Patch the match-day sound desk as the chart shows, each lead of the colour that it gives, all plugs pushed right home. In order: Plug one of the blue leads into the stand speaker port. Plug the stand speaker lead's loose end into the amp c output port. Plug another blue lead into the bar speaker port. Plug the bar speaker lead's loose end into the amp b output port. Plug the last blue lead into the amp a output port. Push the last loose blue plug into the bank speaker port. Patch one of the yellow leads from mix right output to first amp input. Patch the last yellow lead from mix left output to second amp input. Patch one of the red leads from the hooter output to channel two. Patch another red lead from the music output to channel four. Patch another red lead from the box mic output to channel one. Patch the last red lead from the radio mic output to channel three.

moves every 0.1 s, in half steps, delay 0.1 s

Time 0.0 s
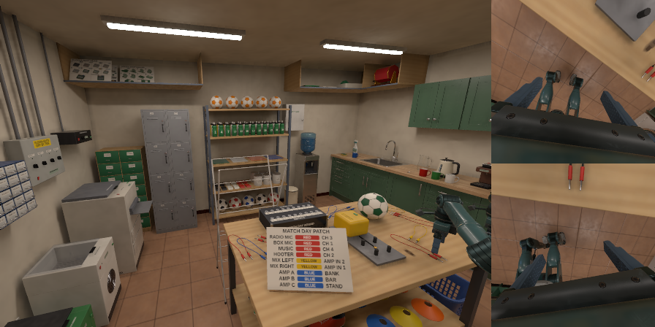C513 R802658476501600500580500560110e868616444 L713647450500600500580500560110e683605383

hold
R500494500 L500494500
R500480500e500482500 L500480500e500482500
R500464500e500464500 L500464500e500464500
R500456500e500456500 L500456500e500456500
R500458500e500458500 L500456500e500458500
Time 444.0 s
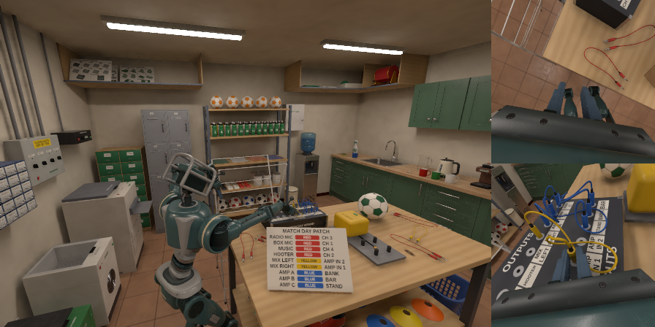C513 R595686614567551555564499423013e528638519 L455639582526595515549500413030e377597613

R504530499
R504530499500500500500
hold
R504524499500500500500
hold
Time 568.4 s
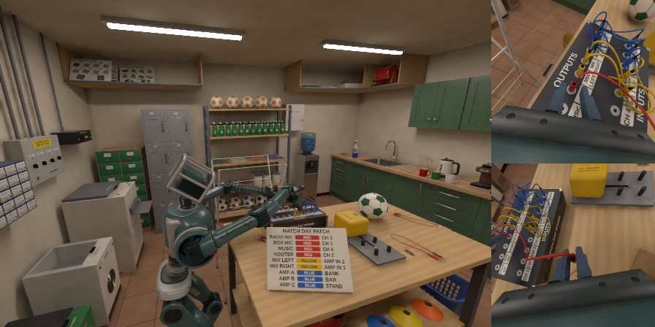C513 R586650550551577539560500420012e515615467 L570674633564567538550501413027e459628613

L458420465496504507500
L449416454495508509500
L439414446496510513500
L434424441495512515500e458452508
L427444430494512515500e453462511
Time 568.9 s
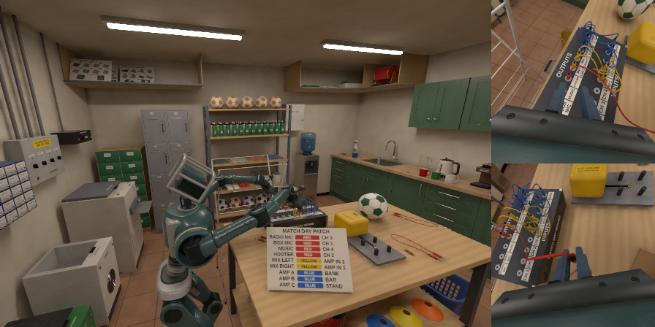C513 R586650550551577539560500420012e515615467 L556651621561573532544502410030e448615617

L417466423494512515500
L411478419495512515500
L408484416495512515500
L407488414494512515500
L409488414494512515500
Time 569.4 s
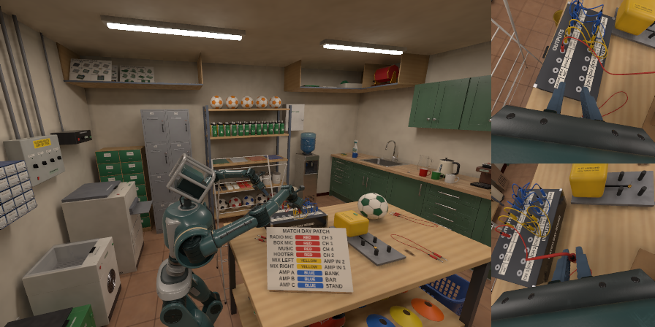C513 R586650550551577539560500420012e515615467 L532643600554581522534503406030e435612621

L410488417494512515500e470484504
L413488420492512512500e473482500
L415488422492512512500e477486499
L418490425494512513500e484486497
L436492441495510511500
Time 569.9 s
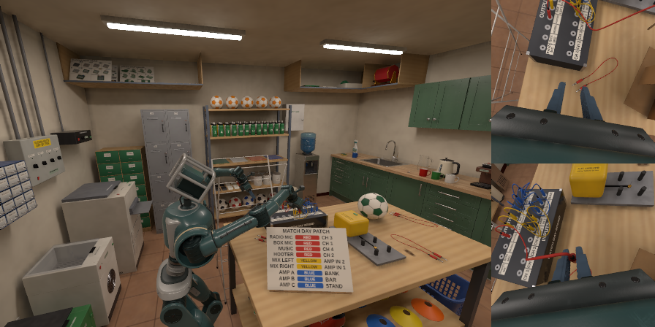C513 R586650550551577539560500420012e515615467 L508639578546588512523501403030e428608622

L458494460496506507500
L479498479
hold
hold
hold
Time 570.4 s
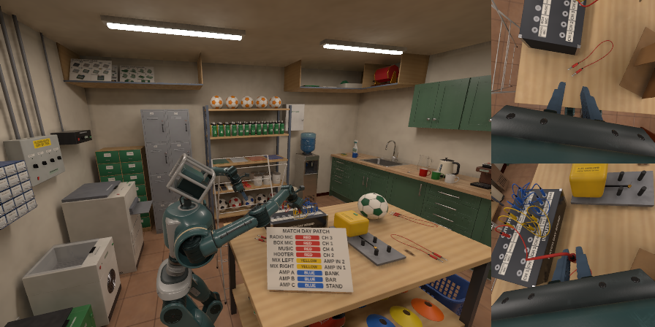C513 R586650550551577539560500420012e515615467 L500639571543590509519500402030e427607621

B500500504
B500500514
B500500527
B501500541
B502499553
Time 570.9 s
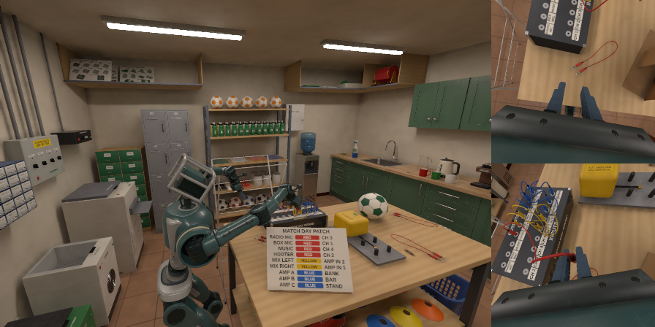C513 R582650562548577543566501425012e517615475 L494639577542590512527500404030e418607622

B502499563
B501500568
B501500570
B502500571
B502499568
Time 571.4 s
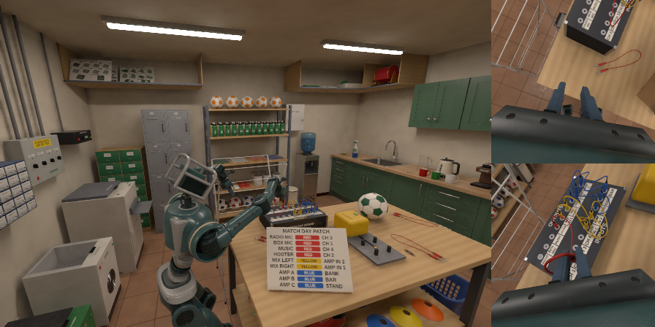C513 R559650603535577553583500445012e519615501 L471638595538590522551500414030e386607618

B502499561
B501500552
B501500541
B500500528
B500500513
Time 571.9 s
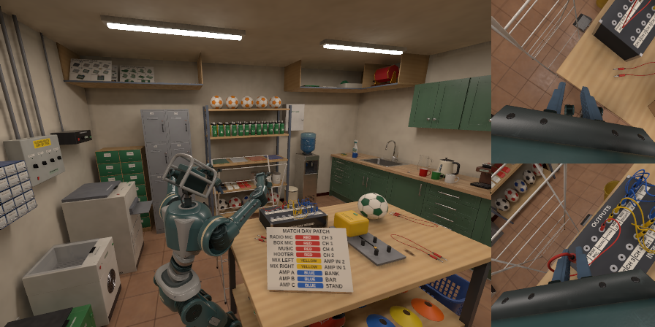C513 R537650627525577559592500461012e516615520 L452639603533590529565500424030e364607610

hold
hold
hold
hold
hold
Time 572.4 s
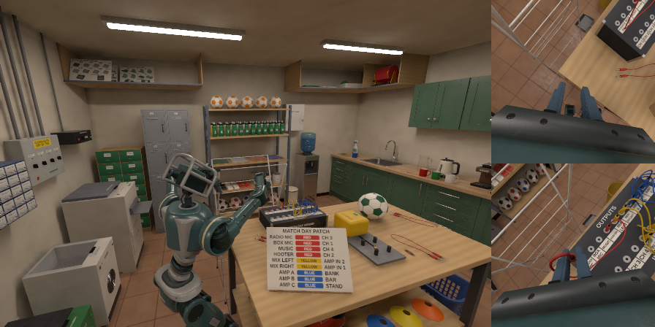C513 R537650628524577559592500461012e516615520 L452639603533590529566500425030e364607610

hold
hold
hold
R511496495501504499500
R524492488504508496500
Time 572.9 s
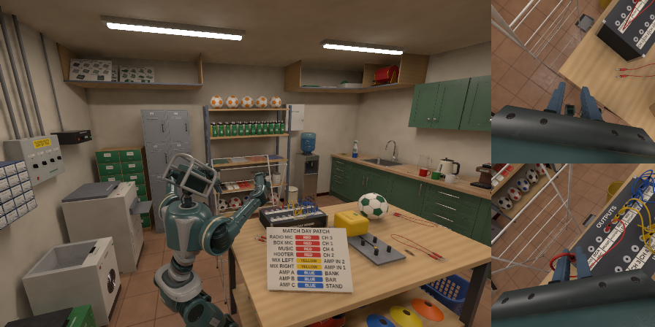C513 R538650627526576559592500460012e517615520 L451639603533590529566500425030e364607610

R543484479509512495500
R562480472512518492500
R580476463514522492500
R592472458517526489500
R590474456519526488500
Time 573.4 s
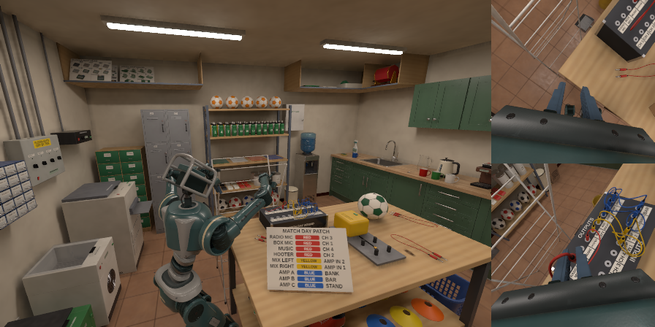C513 R556644619542566562583499444012e525611510 L452639603533590529566500425030e364607610

R588480459517522489500
R590490459516518488500
R596502459516516488500
R596512459513514488500
R595518460513510488500
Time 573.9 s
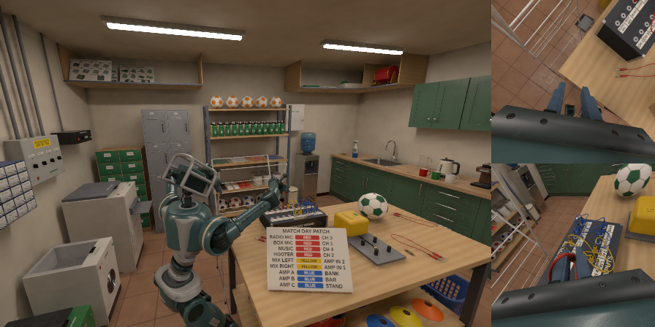C513 R582642608559551562572500431012e532612500 L452639603533590529566500425030e364607610

R590520462513508488500
R587520462512508486500
R585522462510508488500
R575522460510508490500
R539522460503506497500
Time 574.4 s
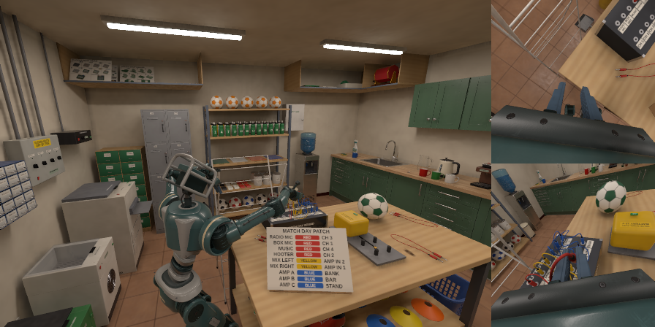C513 R605648597569537562567500426012e538619493 L452639603533590529566500425030e364607610

R501524460496504507500e509490469
R460522463487500515500
R427524467481498521500
R410526477478496523500
R403526490477494525500
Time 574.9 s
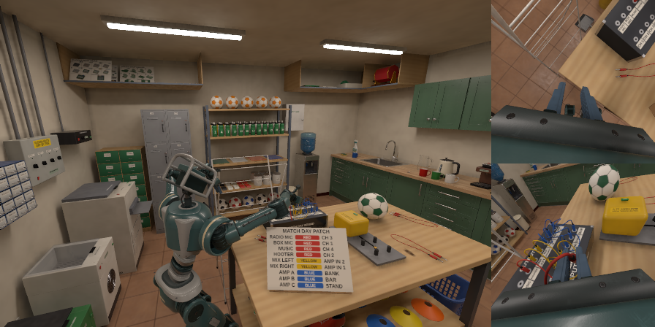C513 R594655587563553557567500426012e539614484 L452639603533590529566500425030e364607610

R405520515478492523500
R411514540482490519500
R418514555483490516500
R427514560485492514500
R436522557488492511500
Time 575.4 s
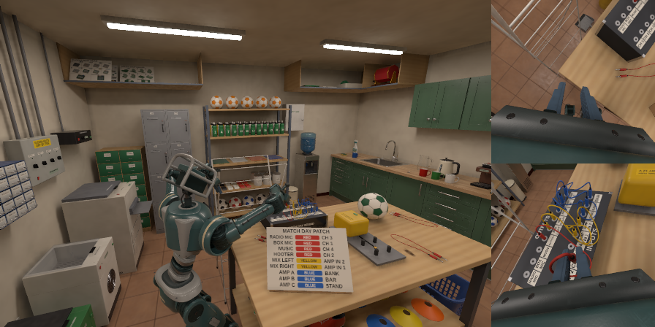C513 R570659598548572550572500431012e534612495 L452639603533590529566500425030e364607610

R446536548491492508500
R464544534496494507500
R480548519
R491542508
R499530501
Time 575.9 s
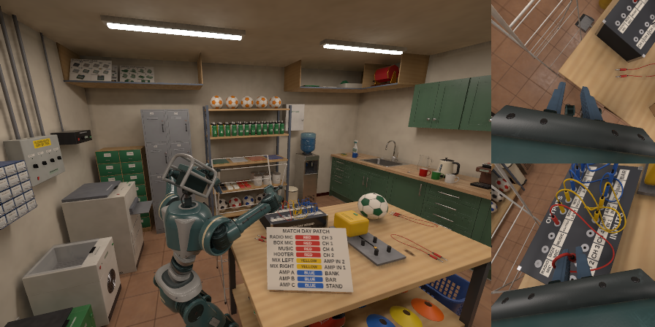C513 R562671606542576549575501434012e531617504 L452639603533590529566500425030e364607610

R500516500499500501500
hold
hold
R499510499e499496501
R499520499500500497500
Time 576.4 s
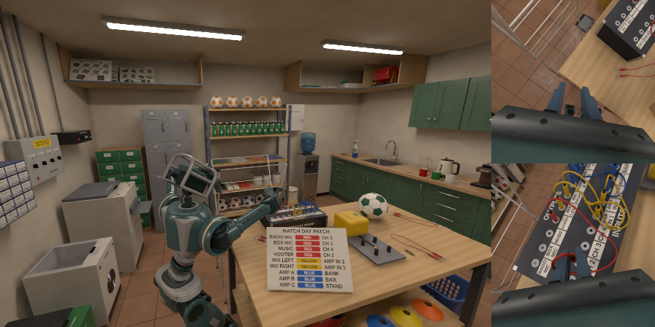C513 R561674605542577548575501434012e531618505 L452638603533590529566500425030e364607610

R499526499
R497528497500498497500
R500522497
R500516497
R500514500
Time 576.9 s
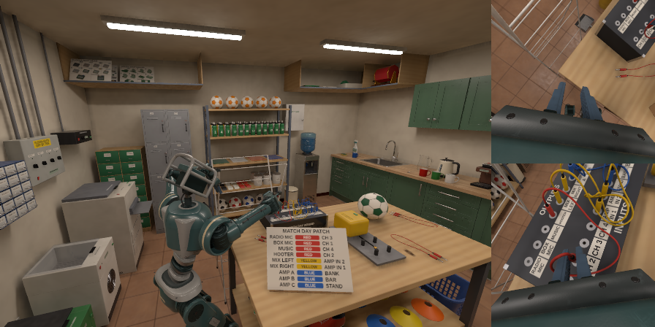C513 R561680605543576549576499435012e532620505 L452639603533590529566500425030e364607610

R500514500
hold
hold
R501500499
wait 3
R500508500
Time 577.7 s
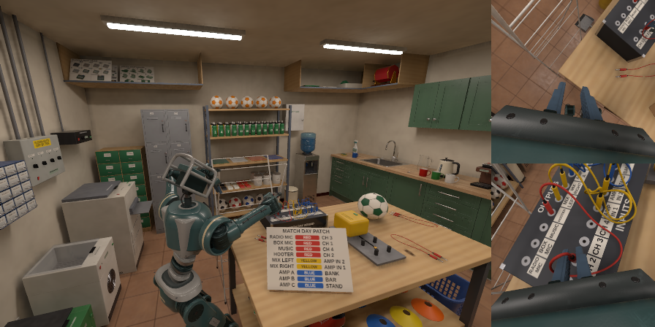C513 R561682605543576549576499435012e532620505 L451639603533590529566500425030e364607610

R501516501
R503522500
R504526502
R506528503
R506532503
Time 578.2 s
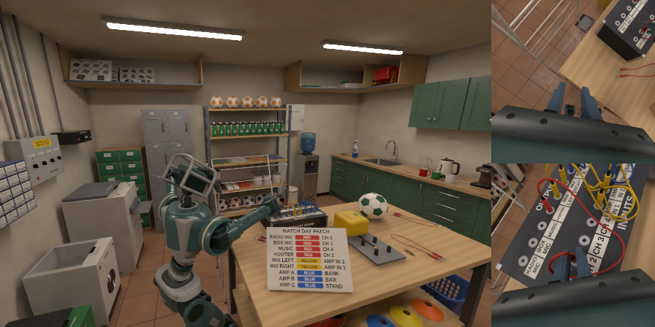C513 R561684605543576549576499435012e532622506 L451638603533590529566500425030e364606610

R507540504
R507544504
R507548504
R507552504
R507554504
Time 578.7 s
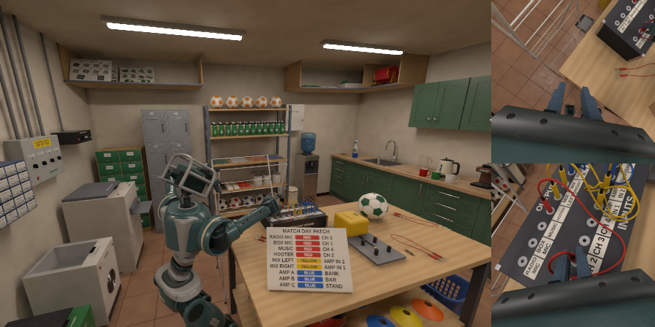C513 R561685605544574550576499435013e532623506 L451638602533590529566500425030e364606610

hold
hold
R506544503
R504536502496500504500
R503526500497500503500
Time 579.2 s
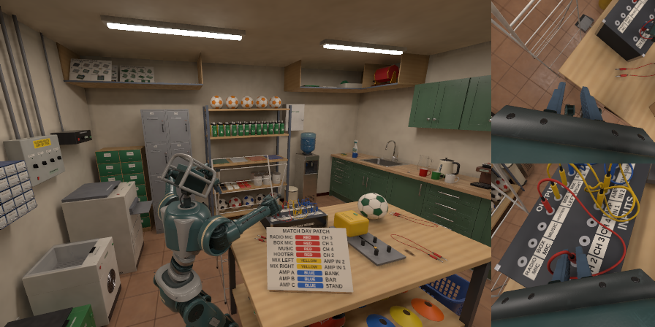C513 R561685605544574551576499435012e532623506 L451638602533590529566500425030e364607610

R501516499
R500508497
R500502497499502501500
R500504497
R501510499
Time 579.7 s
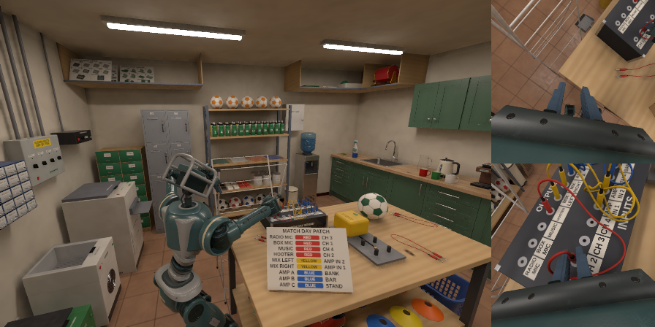C513 R561685605545574551575500434012e532622505 L451639603533590529566500425030e364607610

R503514500
R503520500
R504526502
R504532502
R504538502
